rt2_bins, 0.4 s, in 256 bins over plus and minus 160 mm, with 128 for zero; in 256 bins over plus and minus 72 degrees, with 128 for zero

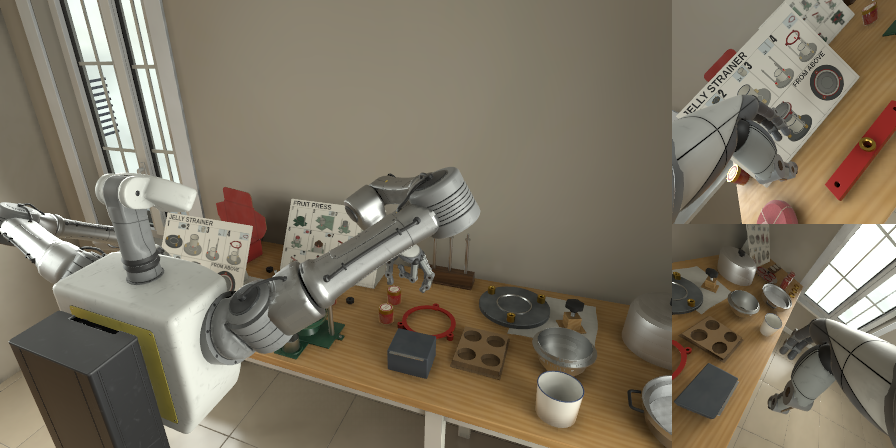R 521 -361 341, 0 0 -100, 1 -100 0, 69, tips 12 8 134, 26 93 135, 7 93 135, -11 44 71. L 567 611 137, 12 0 -99, -94 32 -11, 44, tips 14 -20 134, 26 -81 135, 7 -81 135, -11 -43 71. Base. Camera -455 -686 995, 80 43 -43, 44 -89 -6

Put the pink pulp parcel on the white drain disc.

0 128 128 128 128 128 128 85 128 128 128 128 128 128 128 128 128 128 128 128 121 205 114 125 126 128 146 128 128 128 128 128 128 128 128 128 128 128 128 128 128 128
